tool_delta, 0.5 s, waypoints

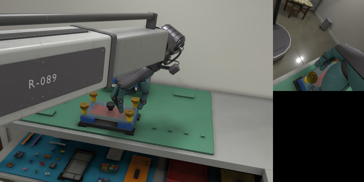R 4 434 706, 0 100 0, -96 0 -28, 44, tips 15 18 122, 24 77 123, 6 77 123, -9 31 78, -18 32 70. Base. Camera 536, 3 47 88, 100 -5 0

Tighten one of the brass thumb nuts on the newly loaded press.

R499500518500500502486t500508500i500491500m500494500r500500499l500500501 B500500500
